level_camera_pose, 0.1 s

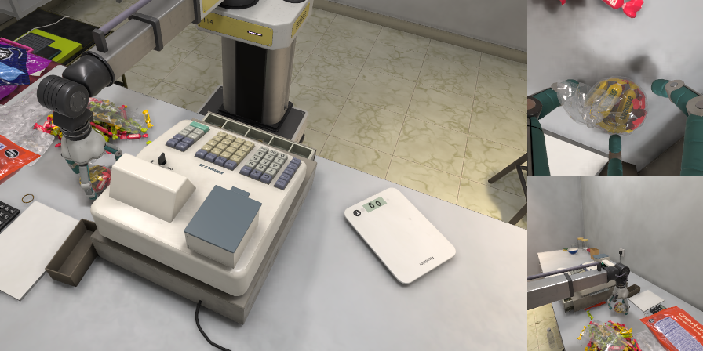R -369 784 646, 0 100 0, 92 0 -38, 95, tips 0 -55 147, 48 28 146, -48 28 146. Camera 812, 4 76 65, 100 -5 0
R408696411500600500592500462095t500500500i500500500m500500500

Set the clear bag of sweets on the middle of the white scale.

R408696411500600500592500462079t500504500i490494500m510494500
